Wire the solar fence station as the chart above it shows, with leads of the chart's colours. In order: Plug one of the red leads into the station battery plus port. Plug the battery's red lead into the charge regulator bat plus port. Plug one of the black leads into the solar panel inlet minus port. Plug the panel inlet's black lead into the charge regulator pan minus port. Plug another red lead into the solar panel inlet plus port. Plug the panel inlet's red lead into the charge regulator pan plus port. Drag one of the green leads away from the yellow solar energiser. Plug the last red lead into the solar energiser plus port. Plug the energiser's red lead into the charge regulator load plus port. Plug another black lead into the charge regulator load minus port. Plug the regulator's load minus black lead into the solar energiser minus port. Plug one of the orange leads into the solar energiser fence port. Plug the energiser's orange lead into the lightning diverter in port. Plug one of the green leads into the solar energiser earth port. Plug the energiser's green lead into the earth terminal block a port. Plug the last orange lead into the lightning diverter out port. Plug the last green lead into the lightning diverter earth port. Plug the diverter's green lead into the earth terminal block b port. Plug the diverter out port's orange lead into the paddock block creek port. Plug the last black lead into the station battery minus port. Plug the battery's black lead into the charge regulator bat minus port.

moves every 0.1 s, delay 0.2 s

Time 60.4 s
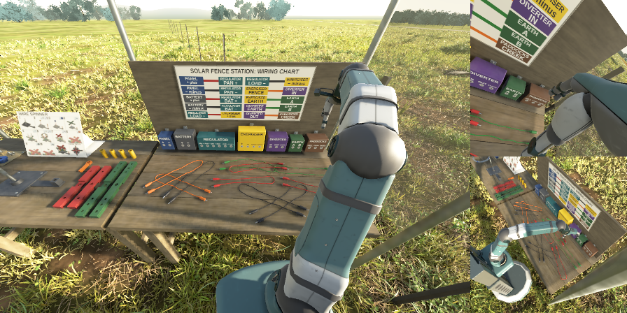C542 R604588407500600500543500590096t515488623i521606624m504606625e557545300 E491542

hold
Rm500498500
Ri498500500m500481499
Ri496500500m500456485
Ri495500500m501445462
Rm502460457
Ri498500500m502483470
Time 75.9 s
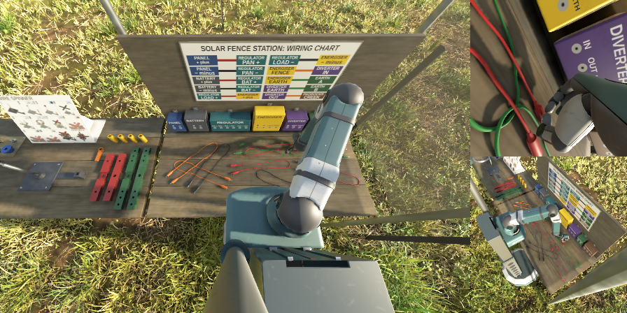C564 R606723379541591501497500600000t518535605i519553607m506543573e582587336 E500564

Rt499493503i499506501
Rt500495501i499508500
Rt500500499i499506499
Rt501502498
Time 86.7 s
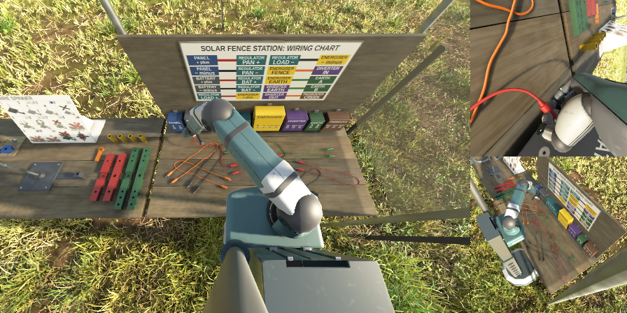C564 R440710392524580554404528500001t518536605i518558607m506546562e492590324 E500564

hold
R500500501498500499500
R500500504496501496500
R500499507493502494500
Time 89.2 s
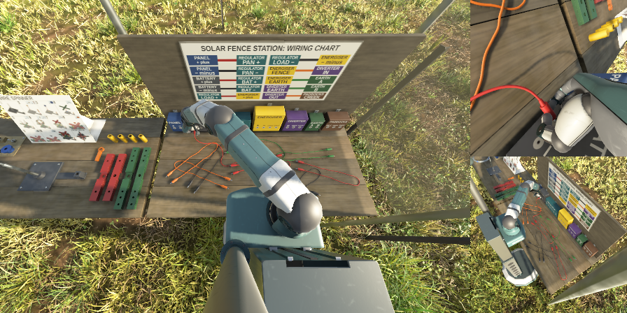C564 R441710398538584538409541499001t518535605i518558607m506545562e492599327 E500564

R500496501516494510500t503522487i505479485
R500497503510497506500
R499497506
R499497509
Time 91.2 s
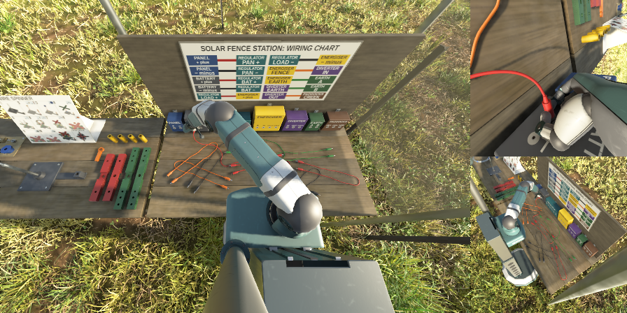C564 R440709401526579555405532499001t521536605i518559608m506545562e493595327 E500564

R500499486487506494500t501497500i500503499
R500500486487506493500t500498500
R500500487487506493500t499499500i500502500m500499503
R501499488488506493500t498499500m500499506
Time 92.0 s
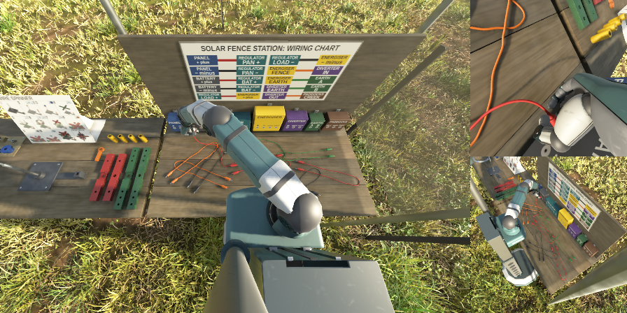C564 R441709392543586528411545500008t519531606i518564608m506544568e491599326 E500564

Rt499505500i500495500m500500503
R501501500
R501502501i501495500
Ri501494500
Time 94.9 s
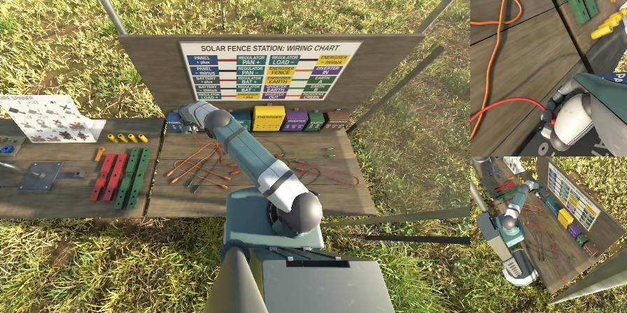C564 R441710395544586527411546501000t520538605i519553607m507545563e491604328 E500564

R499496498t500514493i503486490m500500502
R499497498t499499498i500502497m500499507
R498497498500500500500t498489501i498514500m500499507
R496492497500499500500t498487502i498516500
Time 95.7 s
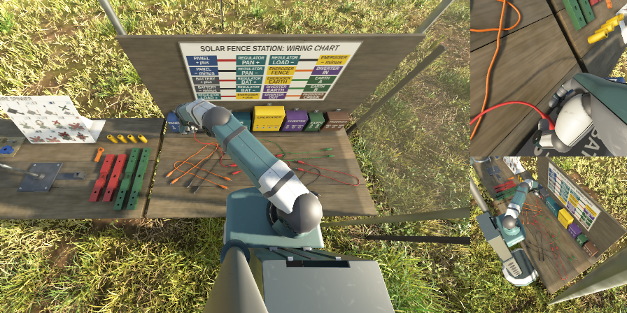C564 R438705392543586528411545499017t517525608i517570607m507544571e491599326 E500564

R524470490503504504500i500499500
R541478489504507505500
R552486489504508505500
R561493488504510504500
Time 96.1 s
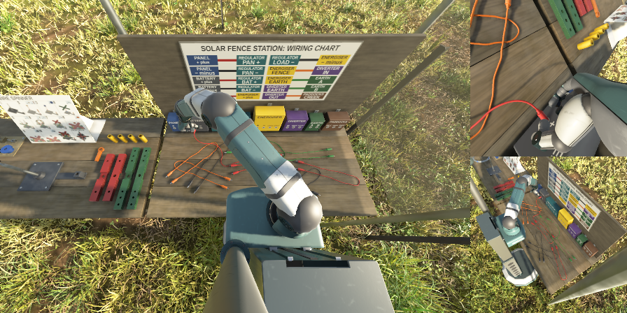C564 R442694388541586530409542502016t517525606i517569607m507544574e494583322 E500564

R566496487504511504500
R569498486504512504500
R570500486504513504500
R571502487504513504500
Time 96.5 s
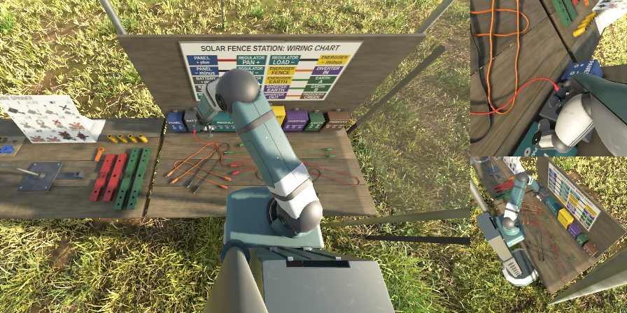C564 R469689382538587530408534519016t517525606i517569607m507544574e505565320 E500564

R571503487505514503500
R571504487505515503500
R571505488505516503500
R571506488505517503500
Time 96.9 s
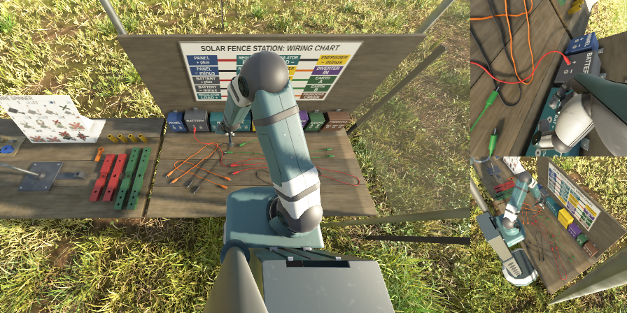C564 R497690376539588529412526539016t517525606i517569607m507544574e518556319 E500564

R571507488505517502500
R572508488505518502500
R572509488506519502500
R572510488506520502500
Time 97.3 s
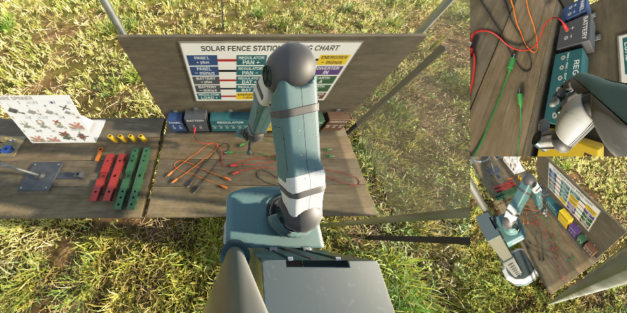C564 R522692371541588526421519558016t517525606i517569607m507544574e531553322 E500564

R572511487507521501500
R572514487507522501500
R569516488507521501500
R557518490507518500500
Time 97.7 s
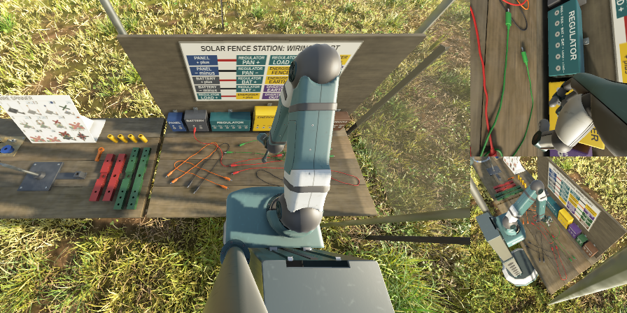C564 R553697364545587521444509582016t517525606i517569607m507544574e546557327 E500564

R543519492507513499500
R524513496504507499500
R510505499
hold
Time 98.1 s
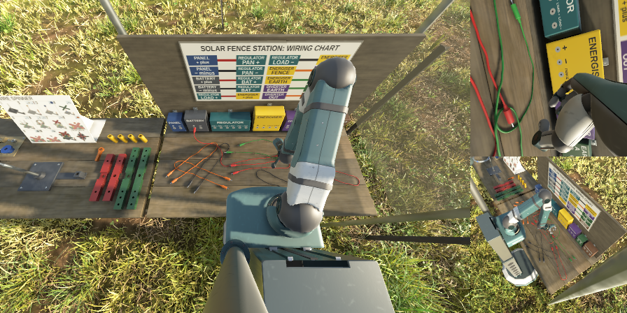C564 R574704360549585518464500593016t517525606i517569607m507544574e563567333 E500564

hold
R501501500
hold
R502506500500502502500t500505500i500495500
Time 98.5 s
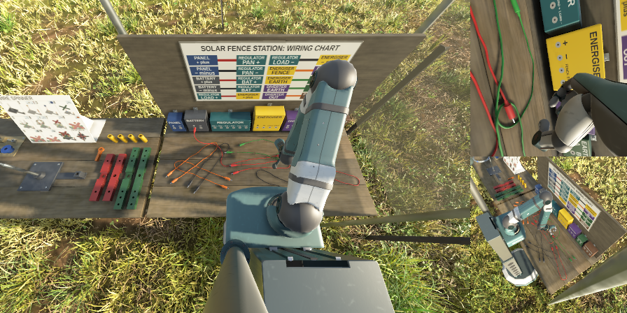C564 R575704360550585518465500594016t517525606i517569607m507544574e565569334 E500564

R503517501499506506500
R504531502498509508500i500495500
R504542503497510509500i500495500
R503541501497508507500t500501500i500495500
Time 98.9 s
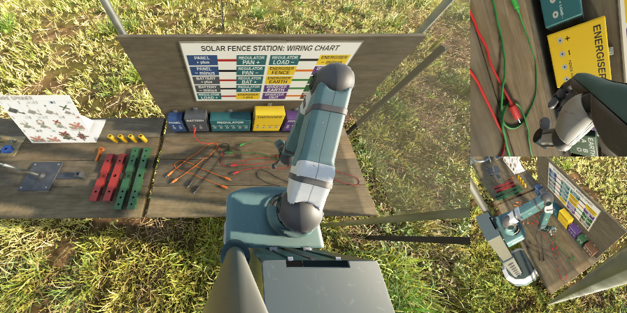C564 R576709360546587515470499596010t517529606i518565608m507544574e566572335 E500564

R501528500499504504500t500502500i500495500
R500514500t500503500i500495500
Rt500504500i500495500
R500501500500500500500t500504500i500495500
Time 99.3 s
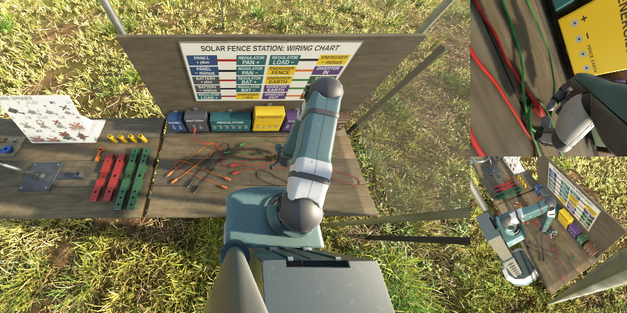C564 R577723360540591508479500598005t517531606i518559608m507544574e569586340 E500564

Rt500504500i500495500
Rt501503498i501496497
Rt502512492i503487490m500500498
Rt503520486i505480484m500500497
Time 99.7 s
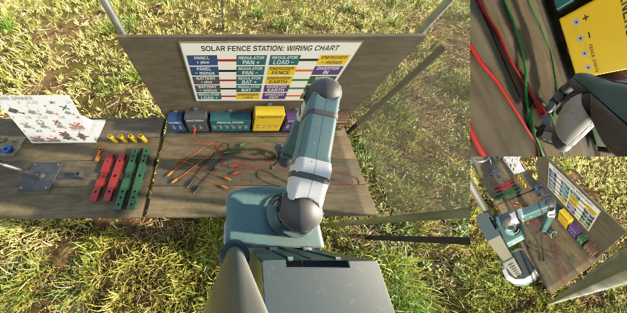C564 R577724360540591509479500598001t517534607i518556609m507544574e569587341 E500564

Rt501511495i502489494m500500499
Rt500500501i500500501m500500502
Rt500497501i500503501m500500502
Rt500495502i499505500
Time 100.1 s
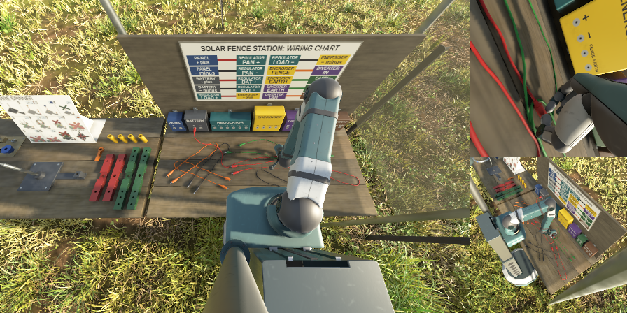C564 R577724360540591509479500598001t518534607i519556609m507544572e569587341 E500564

Rt500494500i499508499
Rt500499499
Ri499503499
Rt500502499m499500501
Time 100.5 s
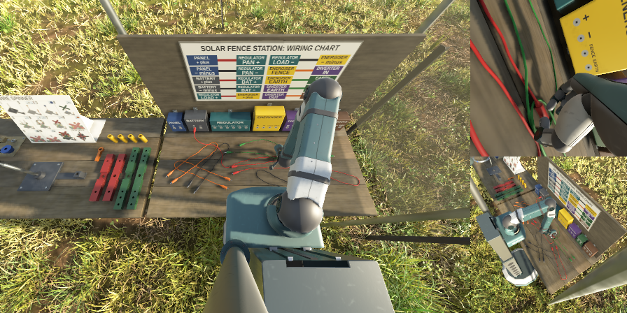C564 R577724360540591509479500598009t517529608i518562608m507544573e569587341 E500564

R500501500
R500504500
R500506500
R500507500
R500505500
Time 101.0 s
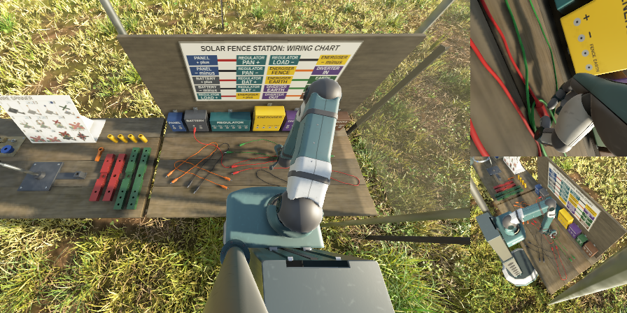C564 R577724360540591509479500598008t518531606i518564608m506544574e569588341 E500564

hold
Ri500500501
hold
hold
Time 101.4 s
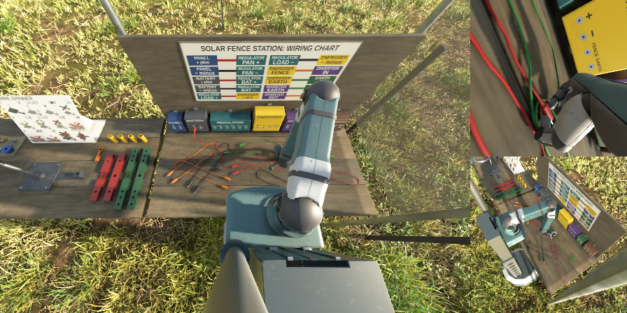C564 R577726360540591509479499598008t517531606i518563607m506544574e569589342 E500564

hold
hold
Ri500500502
hold
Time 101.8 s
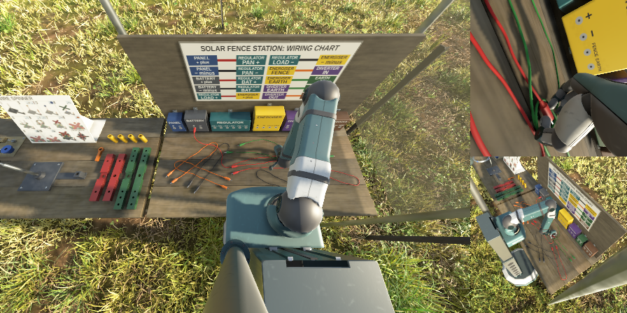C564 R577726360540591509479499598008t517531606i518563607m506544574e569589342 E500564

Rt500505500i500496501
Ri500495500
hold
Ri500500499
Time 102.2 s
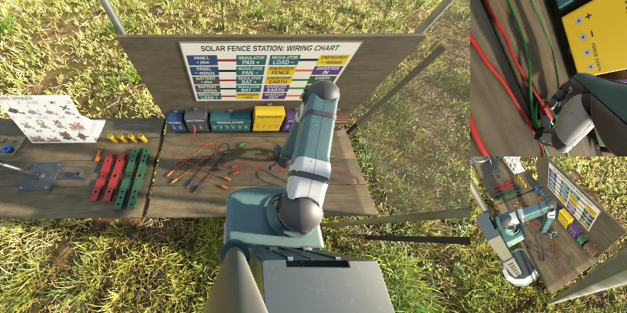C564 R577726361540591509479499598006t517532606i518562608m506544574e569589342 E500564

Rt501505496i501492496m500500499
Rt502513491i503484491m500500497
Rt503520486i505478486
Ri504478486m500500497
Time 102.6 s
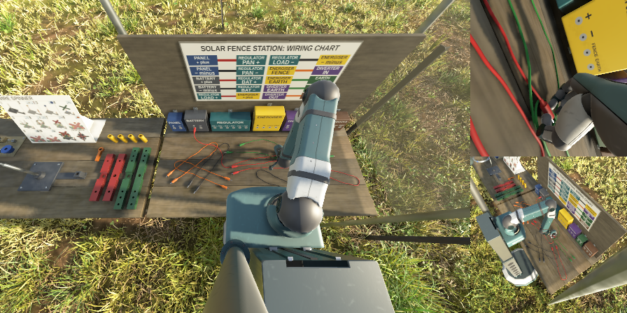C564 R577726361540591509479499598002t517536606i518561607m506544574e569589342 E500564

Rt503521487m500500497
Rt503521486m500500497
Rt503522485m500500497
hold
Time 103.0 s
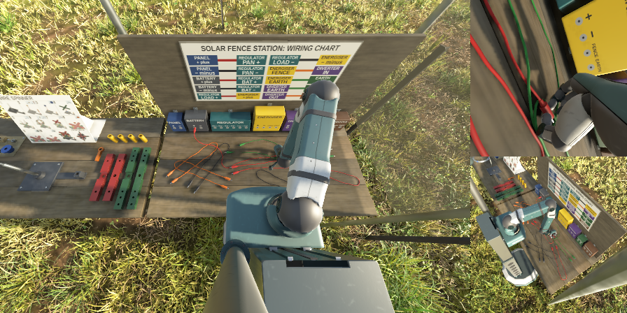C564 R577726361540591509479499598002t518535606i519560607m506544570e569589341 E500564

Ri504478486m500500497
R501501498
R501495498m501500497
R493487496498495498500
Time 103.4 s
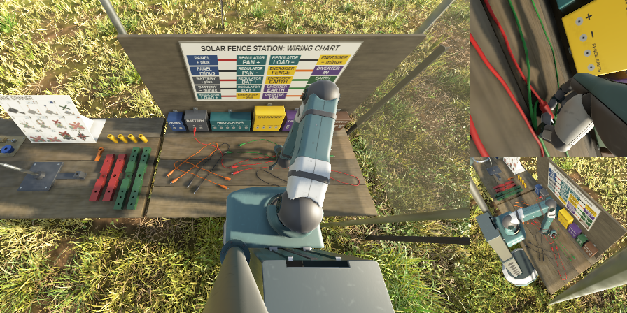C564 R577726361540591509479499598002t518536606i519560607m506544567e569589342 E500564

R477476492495486494500m500501498
R460473491493477491500t501518488i503482489m500501498
R446477495493471490500t500514491i502485492m500501498
R437484501494468490500
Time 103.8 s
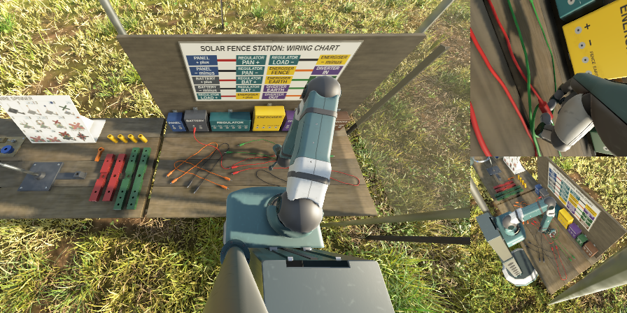C564 R572721359542590510471503596002t519535607i519559608m507544564e565583340 E500564

R434489505495467490500t501517489i503483489
R433492508495467491500t502519488i502481487
R432494512496468491500t503521486i503479485m500500501
R432496515497470491500t503523484i505478483
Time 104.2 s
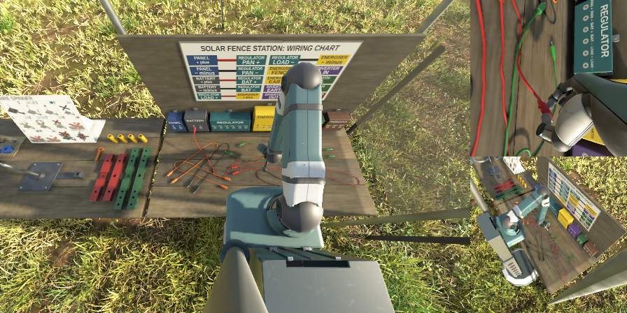C564 R549713359548585522434518573002t518535607i520559609m507545562e545573338 E500564

R433496519498471492500
R435497522498473491500
R437498527498475492500
R442499534498478492500
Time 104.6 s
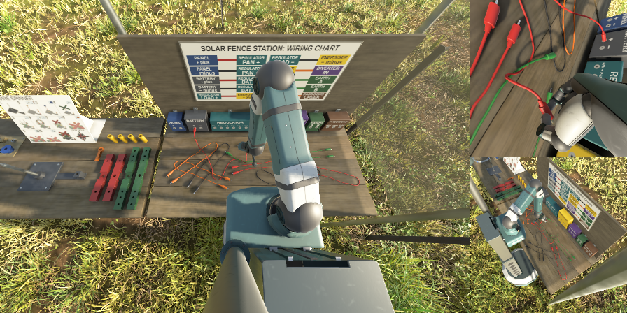C564 R526711365547580537415530542002t518535607i518559608m507545563e526569333 E500564

R449500541499481492500
R461500544499486494500
R475501542500492496500
R488500532500496498500
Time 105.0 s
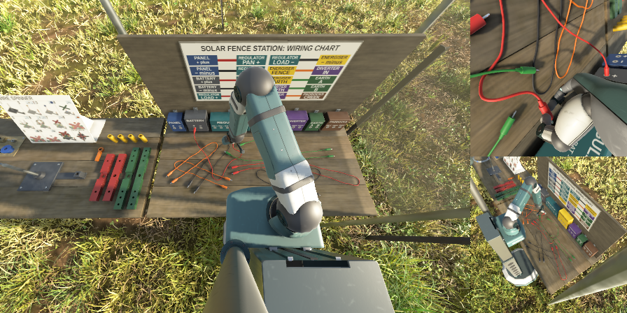C564 R500710381541575551410544507002t518535607i518559608m507545563e515572331 E500564

R496500515
hold
R500500499
R500500500
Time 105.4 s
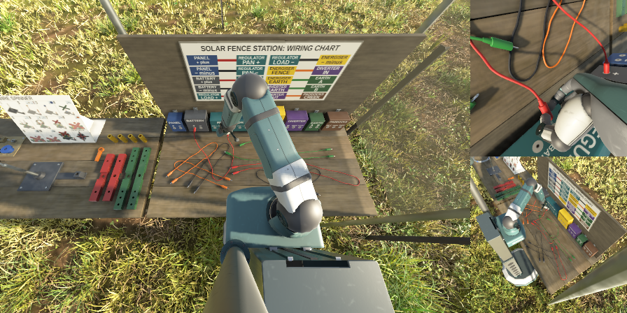C564 R493710394541574554412548500002t519535607i518559608m507545563e513577332 E500564

R500500500500500500500
R500499501499498498500
R500498503496495495500
R500498506494494494500
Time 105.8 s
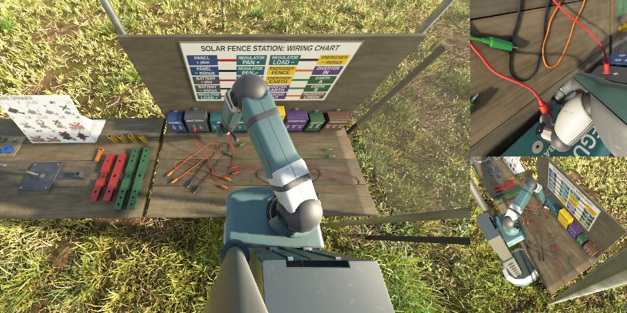C564 R493710394540574554412548500002t519535607i518559608m507545563e513577333 E500564

R500499508
R500499508
R499497507500500500500
R499497505t501522484i505480486
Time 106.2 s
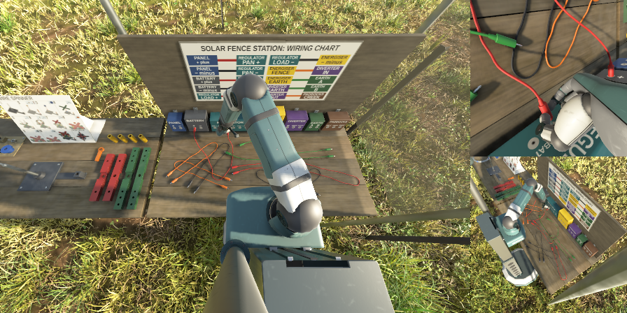C564 R493709396542574553416553492002t519535607i518559608m507545563e513578333 E500564

hold
Rt501523483i505478484
hold
R500498500
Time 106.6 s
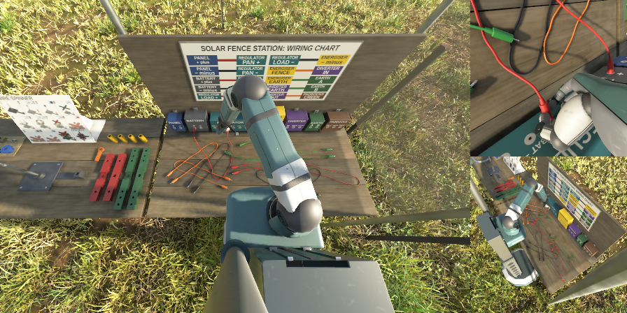C564 R493709398542574552416554492002t520535607i518558608m507545563e514579333 E500564

hold
hold
R500499500
hold
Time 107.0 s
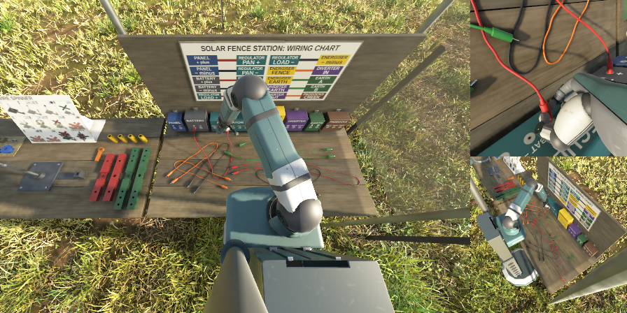C564 R493709398542574553416554492002t521535607i519558608m507545563e514578333 E500564

hold
R500498502501500500500
R500497504502499500500
R500497507
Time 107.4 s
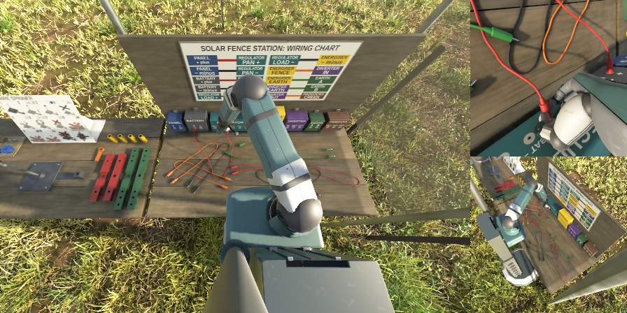C564 R492709399542574553416554492002t521535607i519558608m507545563e514579333 E500564

R500498509501500500500
R500498511501501501500
R499498511
hold
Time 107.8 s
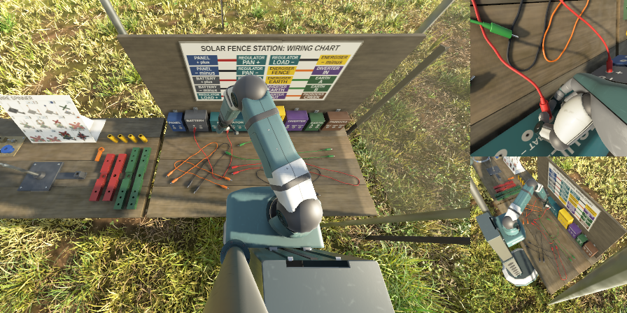C564 R492708400542573554416554492001t522536607i519559608m507545563e514579334 E500564

R499498508
hold
hold
R500498506
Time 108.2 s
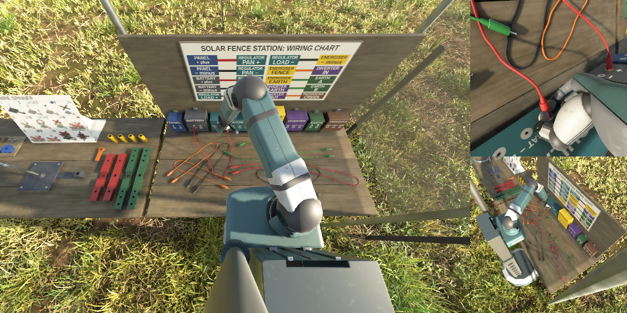C564 R492708402542573554416554492001t523536607i519558608m507545563e514580335 E500564

R500498504
R500497506
R499497508
R499498510
R499498512
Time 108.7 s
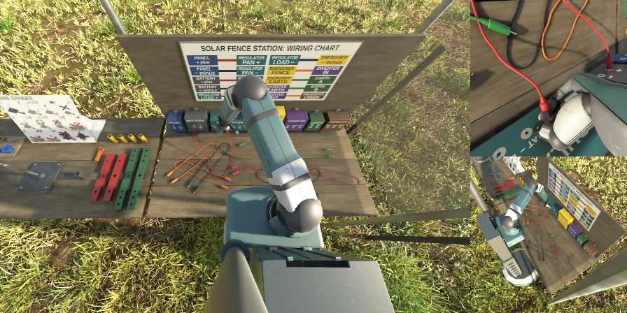C564 R492708401542573554416554492001t523536607i519559608m507545563e514579334 E500564

R500498512
R500498512
hold
hold
R501499505t498512493i502488493
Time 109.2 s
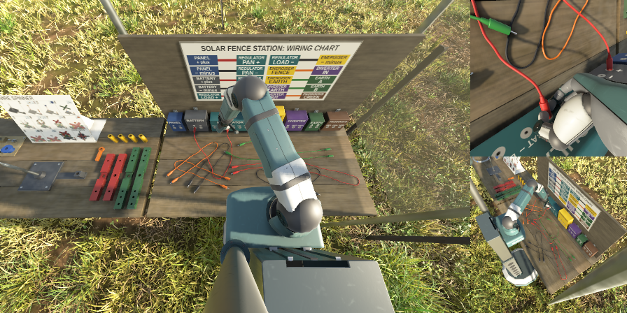C564 R492708402542573554416554492001t523536606i519558608m507545563e514580335 E500564

R502501499500502501500t499500500i500499500
R502501493496505501500t500498500i500502500
R502501488492508500500t501495502i500504500
R501501485490510500500t501495500i500504499
R500499486490510500500i500503500
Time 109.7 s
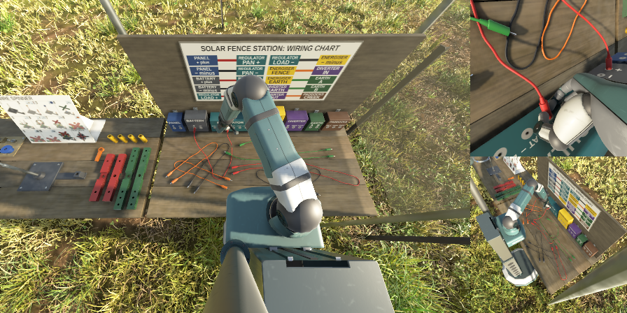C564 R493708400542574552415553493003t522534607i519560608m507545563e514579334 E500564

R500499486490510499500t498499499m500499503
R500499488491510499500t496500499i499501500m500499506
R500499492494507499500t496500500m500500506
Rt496500500m500500506
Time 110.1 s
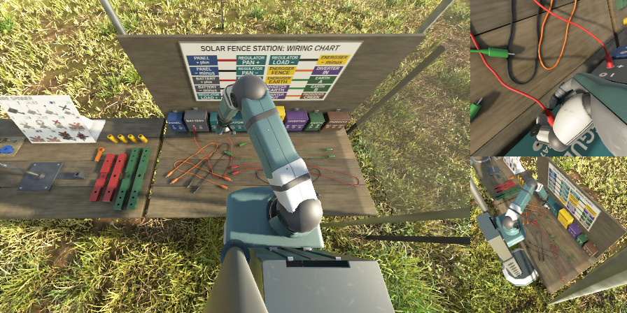C564 R493709394549580535415553498010t523530607i519564608m507545563e513579333 E500564

Rm500500505
Rm500499504
Rt499505500i500495500m500500503
R501502500t500505500
